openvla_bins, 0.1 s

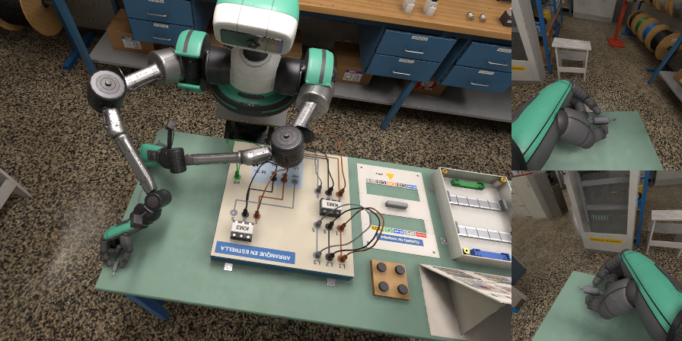R -391 259 828, -12 97 20, -99 -12 -2, 10, tips 16 29 124, 15 65 125, 7 43 74, -10 40 66, -22 39 60. L -354 -86 1057, -8 -22 97, 100 0 8, 10, tips 15 -29 124, 15 -65 125, 6 -44 74, -10 -40 66, -21 -39 59. Base. Camera 875, 7 -55 -83

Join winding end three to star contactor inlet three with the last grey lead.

128 128 128 128 128 128 12 128 132 127 129 124 127 128 128 127 128 128 128 129 128 126 128 128 128 128 128 128 26 128 128 128 128 128 128 128 128 128 128 128 128 128 128 128 128 128 128
